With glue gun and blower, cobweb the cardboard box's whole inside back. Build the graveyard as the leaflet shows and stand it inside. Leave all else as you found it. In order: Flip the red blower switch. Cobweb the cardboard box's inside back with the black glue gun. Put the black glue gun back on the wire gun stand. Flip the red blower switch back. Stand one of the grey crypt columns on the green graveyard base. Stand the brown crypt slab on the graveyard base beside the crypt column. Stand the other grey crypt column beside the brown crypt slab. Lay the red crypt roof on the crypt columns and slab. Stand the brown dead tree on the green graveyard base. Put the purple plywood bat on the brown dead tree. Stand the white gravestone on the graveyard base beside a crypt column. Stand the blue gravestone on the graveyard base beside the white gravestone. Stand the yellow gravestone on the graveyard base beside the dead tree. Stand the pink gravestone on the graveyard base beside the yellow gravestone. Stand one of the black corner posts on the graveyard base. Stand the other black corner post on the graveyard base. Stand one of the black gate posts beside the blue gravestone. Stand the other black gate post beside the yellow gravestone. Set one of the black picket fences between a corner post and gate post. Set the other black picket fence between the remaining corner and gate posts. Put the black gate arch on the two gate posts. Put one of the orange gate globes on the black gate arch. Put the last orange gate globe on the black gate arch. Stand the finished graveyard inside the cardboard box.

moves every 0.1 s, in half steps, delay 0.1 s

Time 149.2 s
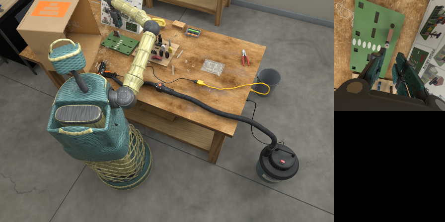C560 R380861675500600501547499588029e463800584

R605496468e588500454
R607498466497498500500e583502452
R605496468e579502451
R605494468500498500500e578506449
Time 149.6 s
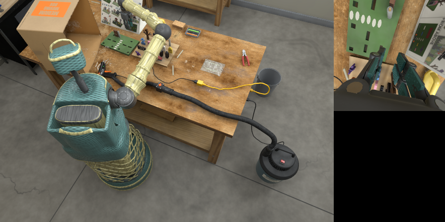C560 R400860669500600501546499589029e477800576

R604494469500498500503e574508447
R605496468499498499500e568508447
R605496468e565506444
R605496468499498499500e563506441
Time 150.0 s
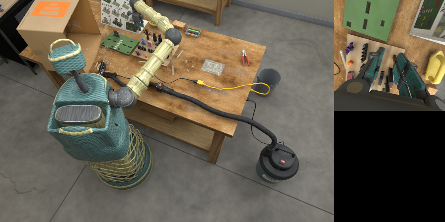C560 R426859661500600501544499590032e497802561

R605494468e560510441
R605494468e557514441
R601496469500498500500e553514442
R597496470e548514443
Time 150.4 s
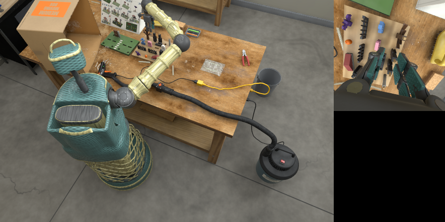C560 R446858656500600501544500590032e507804551

R589494471e541512450
R582496475e535512455
R569498478e528510462
R561498481e523510469
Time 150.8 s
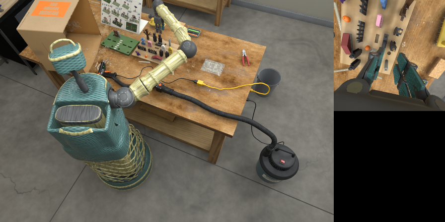C560 R468858649499600501543499590032e518807538

R546502486
R535510488
R520522493
R512534495
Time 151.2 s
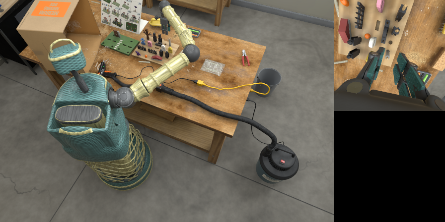C560 R477859646500600501543500590032e521809534

R504540499
R501540499
R499532499
R499520499e501512501
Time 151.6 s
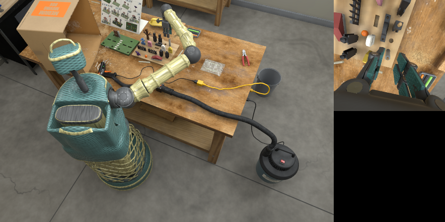C560 R479868646500600501543500590032e523812533

R497508500e501510501
hold
hold
hold
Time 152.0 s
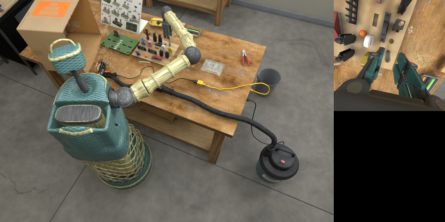C560 R479870646500600501543500590032e523813533

R499506499
R499514499
R499528499499500499500
R497538500
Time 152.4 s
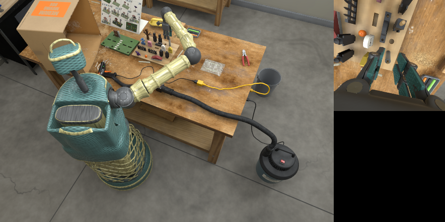C560 R479872646500600501543500590032e523813533

R497542500
R500540500
R500532500
R499522499
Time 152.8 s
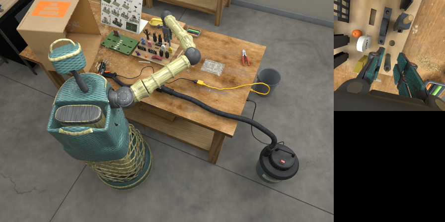C560 R479882646500600500543500590032e523816534

R497510500
Re501508499
hold
R500498500500500500476
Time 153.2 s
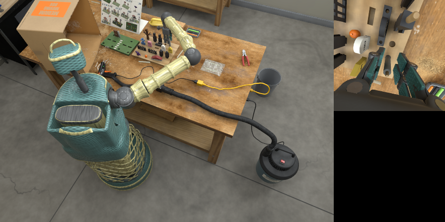C560 R479883646500600500543500590032e523817534

hold
hold
hold
hold
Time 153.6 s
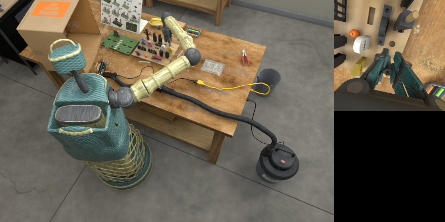C560 R479883646500600500543500590014e523817534

hold
R499488499
R499476499
R497456500
R497438500
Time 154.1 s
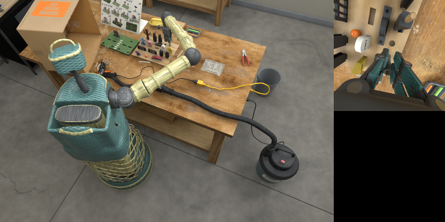C560 R479881646500600500543500590014e523816534

R497424500e497480497
R497414500e496478498
R497412500e493474501
R496412501e491470502
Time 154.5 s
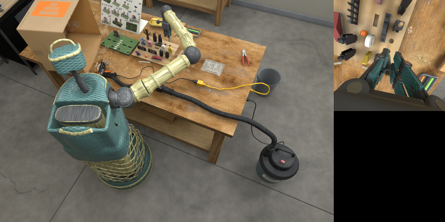C560 R479863646500600500543500590014e522810533

R483422505e487474512
R465438509e480472520
R441460518e473476532
R419474527
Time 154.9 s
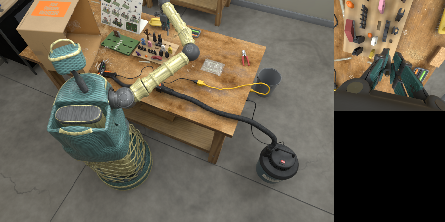C560 R475849647500600500543500590014e519806535

R403488530500502500500
R398494533e455480554
R395496532e450486558
R395498532e446486559
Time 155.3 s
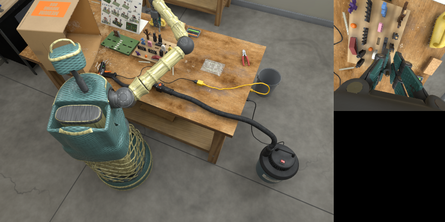C560 R456846653501600500544500590014e510800546

R395498532500502500500e443484556
R393496534e440484556
R395496532501502501500e436486557
R395496532e433488554
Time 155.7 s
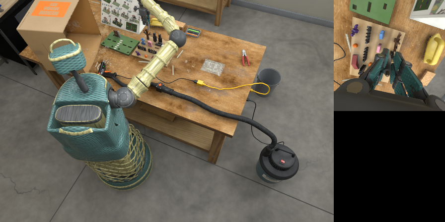C560 R434845660501600500545500589014e498797559

R395498532e431488551
R393498534501502499500e426490553
R392496532e423494552
R395496532
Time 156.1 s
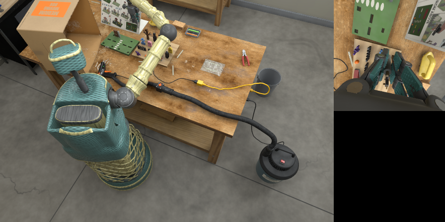C560 R411845667501600500546500589014e482794571

R396498531501502501500
R396498531e415496543
R395496532e411500542
R396498534e407502540
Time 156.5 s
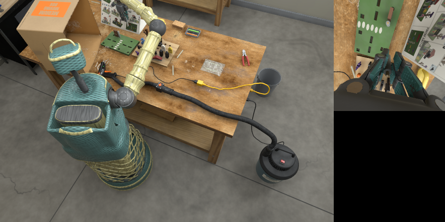C560 R386844675500600500547500588014e459793583

R403496530e410502535
R411496526500502500500e415504528
R422496524e422506524
R431500522e431506519
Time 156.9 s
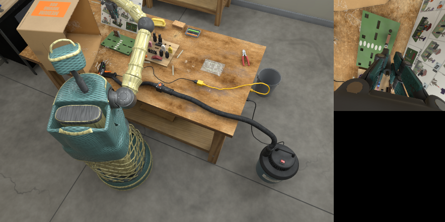C560 R367844680501600499547500588014e444793588

R441502518503500500500e443506514
R454502514
R467510511
R477522507
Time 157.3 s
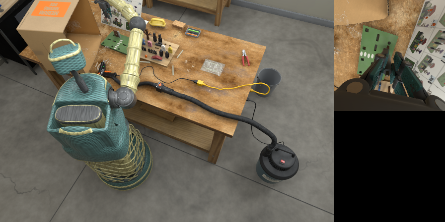C560 R354844684501600500548500588014e430795592

R487538504
R496548501
R500554500e511530509
R500556500
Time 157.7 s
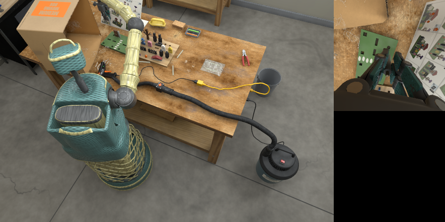C560 R351851686501600500548500588014e428798593

R499558499
R499556499
R499554499
R501556499e507530507
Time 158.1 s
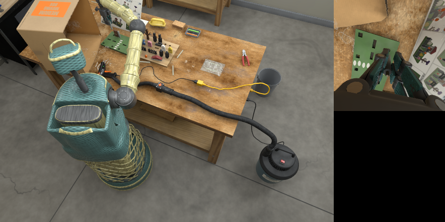C560 R351865686501600500548500588014e430804595

R500550500e508532506
R500542500
R499530499
R499520499
